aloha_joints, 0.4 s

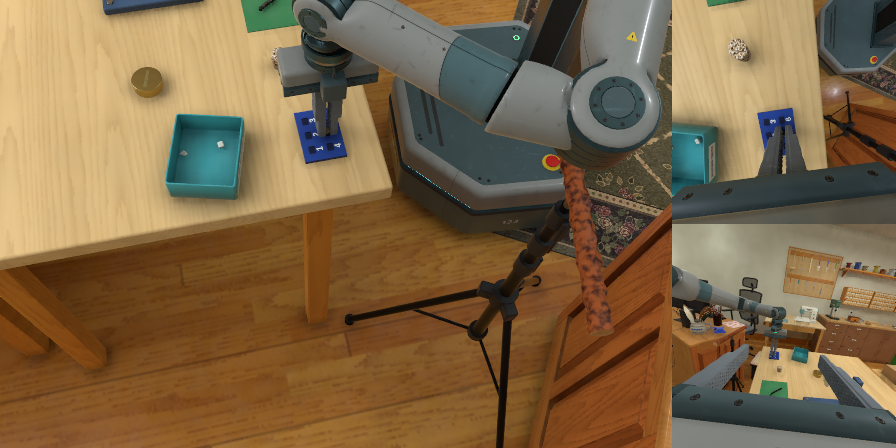R joints 49 28 -27 106 -72 69 -38, 599 -6 298, -5 98 -19, 100 6 1, 128. L joints 45 67 -47 111 -105 95 -47, 531 448 20, 0 -1 -100, -99 -11 0, 6. Torso joints 726. Camera 608 1033 898, -8 -43 -90, -99 11 3
[0.786, 1.170, -0.828, 1.936, -1.840, 1.652, -0.821, 0.05, 0.850, 0.482, -0.479, 1.850, -1.259, 1.209, -0.670, 1.00, 0.726]

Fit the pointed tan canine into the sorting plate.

[0.786, 1.166, -0.829, 1.933, -1.841, 1.652, -0.823, 0.17, 0.850, 0.482, -0.479, 1.850, -1.259, 1.208, -0.670, 1.00, 0.726]
